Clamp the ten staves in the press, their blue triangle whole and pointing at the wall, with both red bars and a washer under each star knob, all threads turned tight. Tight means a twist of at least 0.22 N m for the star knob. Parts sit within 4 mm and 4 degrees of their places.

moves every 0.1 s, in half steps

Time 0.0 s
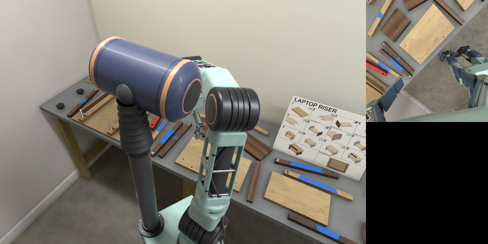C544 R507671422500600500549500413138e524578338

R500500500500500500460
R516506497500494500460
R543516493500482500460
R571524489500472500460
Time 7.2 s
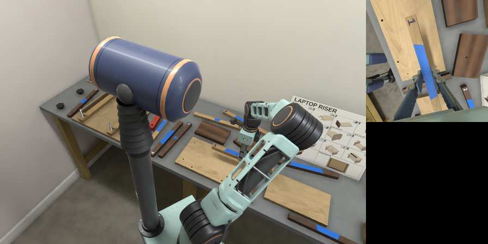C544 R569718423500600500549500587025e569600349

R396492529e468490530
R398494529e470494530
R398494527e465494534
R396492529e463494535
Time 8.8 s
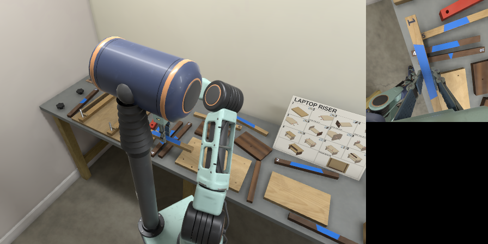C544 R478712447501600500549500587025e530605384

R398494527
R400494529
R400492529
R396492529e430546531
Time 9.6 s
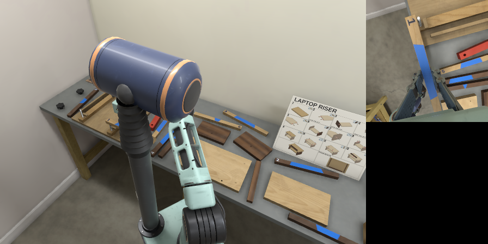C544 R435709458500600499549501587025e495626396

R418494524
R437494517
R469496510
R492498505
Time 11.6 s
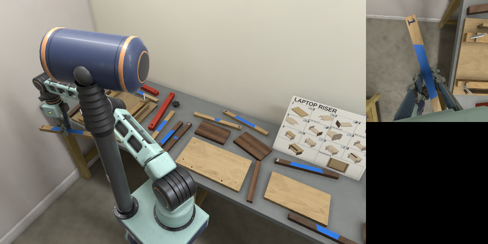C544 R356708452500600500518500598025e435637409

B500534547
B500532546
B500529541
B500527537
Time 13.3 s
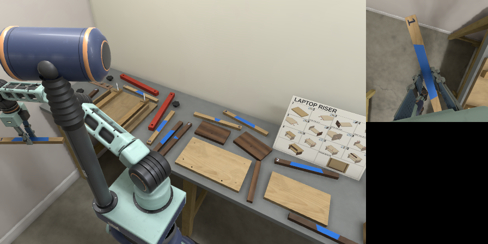C544 R323708440500600500500500600025e407634413

R571496571500516500500
R575496576498518500500
R575496576498518500500
R575498578500518500500
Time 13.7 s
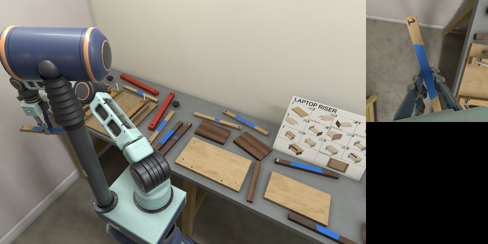C544 R337707454500600500512500599025e419627423

R575498576500518498500
R575496576500518498500e550494532
R575496576500518500500
R575496576500518500500
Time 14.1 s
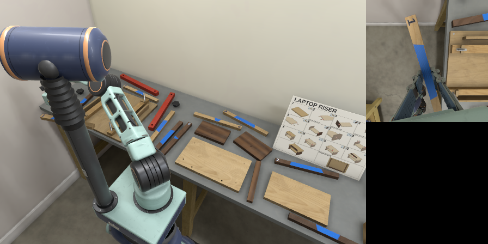C544 R353707471500600500525500597025e430625430

R573496573500518498500
R573496573502518498500
R575498576502518500500
R573506575500516500500
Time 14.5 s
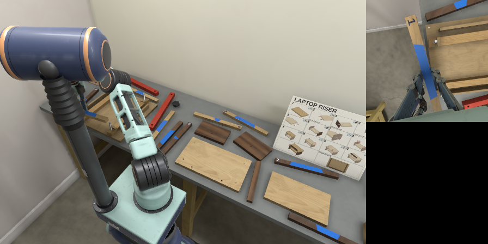C544 R371706489500600500540500592025e439625434

R569520571500516500500
R556544556500514500500
R539558539502510500500
R522566524
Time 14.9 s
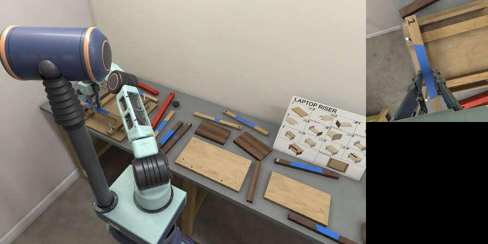C544 R383715502500600500549500587025e443631439

R509556511
R502534502
R500512500
R500502498
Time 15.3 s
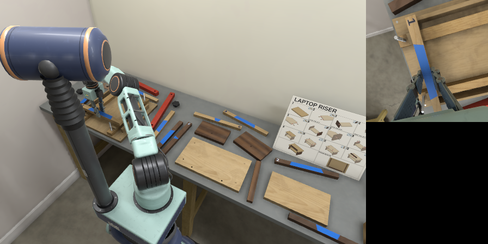C544 R384723504500600500549500587025e443635441

hold
hold
R498510498
R496522496
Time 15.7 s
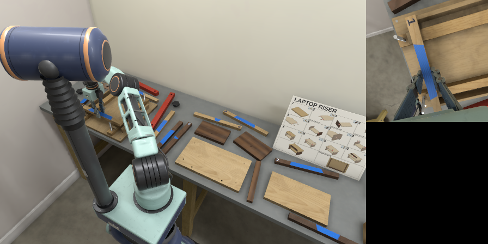C544 R384724503500600500549500587025e444635441

R496524498
R498518500
R500516500
R500514498
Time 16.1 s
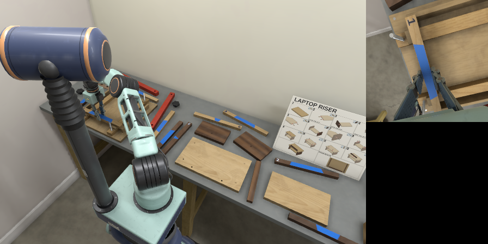C544 R384729503500600500549500587025e443637441

R500508500
R500502500
Re506508506
hold
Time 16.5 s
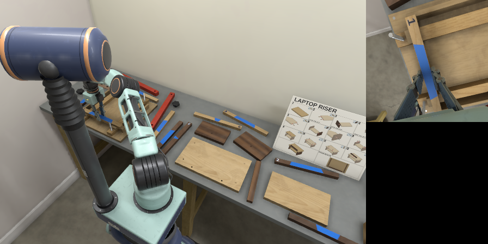C544 R384730503500600500549500587025e443638442

hold
R502502500500502500510
R502502500500502500505
R500502500500500500500
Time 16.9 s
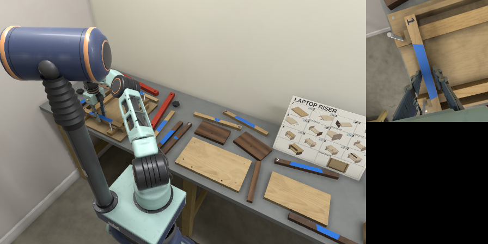C544 R384730503500600500550500587033e444638442

hold
hold
hold
R506470498
R518444495500500500506
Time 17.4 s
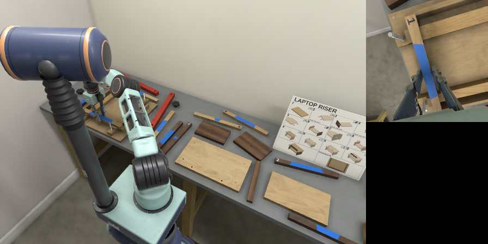C544 R384730503500600500550500587030e444637442

R551446488
R584468478498498500500
R602486471
R608496470498498500500
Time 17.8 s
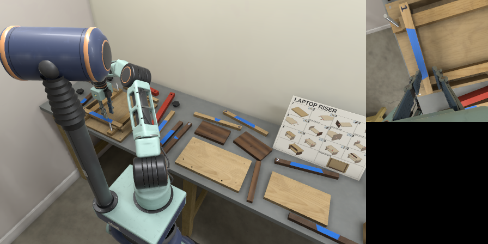C544 R397720500500600500549500587036e459622439

R608500470498496500500
R606502470
R604502469
R604502469498498498500
